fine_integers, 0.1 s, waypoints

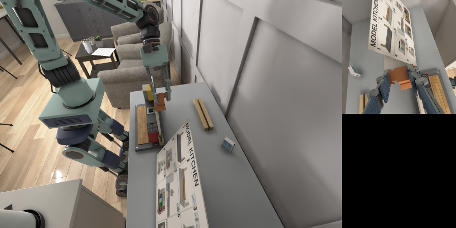R 427 -145 303, 7 -57 -82, -99 -10 -1, 36. Base. Camera 429 -610 698, 4 68 -73, 99 -12 -5
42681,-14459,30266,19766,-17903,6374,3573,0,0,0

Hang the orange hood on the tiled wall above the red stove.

40029,-14245,29842,19378,-18157,6197,0,-34,15,-1
